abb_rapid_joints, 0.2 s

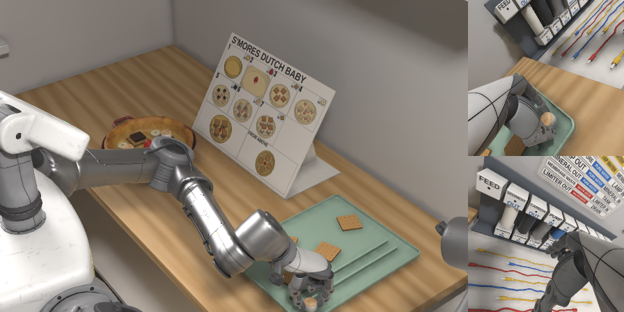R joints 63 71 -38 82 -116 80 -144, 714 -410 237, 0 0 -100, 97 -26 0, 104, tips 9 -10 133, 25 112 135, 7 113 135, -11 113 131. L joints 62 28 -76 115 28 -87 85, 580 -51 25, 0 0 -100, -98 22 0, 12, tips 15 -31 134, 17 -70 135, 7 -47 75, -11 -43 66. Torso joints 693. Base. Camera -81 -942 1163, 39 72 -57, 87 -48 -1
T_ROB_R: MoveAbsJ [63.2,71.2,-38.5,81.7,-115.7,79.6,-144.3], vmax, fine, tool0;
T_ROB_R: g_MoveTo 103.7;
T_ROB_R: Set_thumb [8.8,-10.0,133.1];
T_ROB_R: Set_index [24.9,112.2,134.9];
T_ROB_R: Set_middle [6.5,112.7,135.3];
T_ROB_R: Set_ring [-11.4,113.1,131.3];
T_ROB_L: MoveAbsJ [62.2,28.1,-76.2,114.6,28.5,-86.7,84.6], vmax, fine, tool0;
T_ROB_L: g_MoveTo 11.8;
T_ROB_L: Set_thumb [15.3,-30.7,133.9];
T_ROB_L: Set_index [16.9,-69.9,135.0];
T_ROB_L: Set_middle [6.7,-47.4,74.6];
T_ROB_L: Set_ring [-11.0,-43.3,66.4];
Set_torso [693.1];
Set_base [0.0,0.0,0.0];

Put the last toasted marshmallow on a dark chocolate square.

T_ROB_L: MoveAbsJ [63.4,28.6,-76.3,115.3,29.6,-87.0,85.3], vmax, fine, tool0;
T_ROB_L: g_MoveTo 0.0;
T_ROB_L: Set_thumb [15.2,-36.7,132.7];
T_ROB_L: Set_index [17.4,-64.4,133.6];
T_ROB_L: Set_middle [6.7,-47.4,71.7];
T_ROB_L: Set_ring [-11.0,-44.3,63.4];
